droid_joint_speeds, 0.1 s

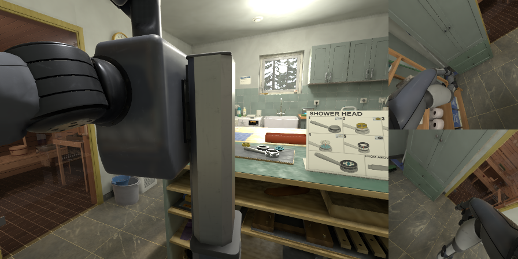R joints 89 39 -65 106 -118 97 -122, 569 -151 297, 0 0 -100, 100 0 0, 72, tips 15 -12 123, 15 106 124, 6 44 75, -10 40 66, -21 39 60. L joints 72 59 -35 111 68 -102 37, 523 320 326, 0 0 -100, -100 0 0, 0, tips 33 -78 95, 29 -110 122, 5 -40 64, -10 -38 59, -22 -37 55. Torso joints 764. Base. Camera -184 425 345, 28 -95 -16, -96 -28 -3

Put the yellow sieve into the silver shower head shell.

[-0.02, 0.04, 0.00, -0.01, 0.00, -0.03, -0.04, 0.25, 0.000, 0.000, 0.000, 0.000, 0.000, 0.000, 0.000, 0.000, 0.000, 0.000, 0.000, 0.000, 0.000, 0.000, 0.000, 0.00, -0.05, -0.03, -0.06, -0.05, 0.02, -0.03, 1.00, 0.000, 0.000, 0.000, 0.000, 0.000, 0.000, 0.000, 0.000, 0.000, 0.000, 0.000, 0.000, 0.000, 0.000, 0.000, 0.000, 0.005, 0.000, 0.00]
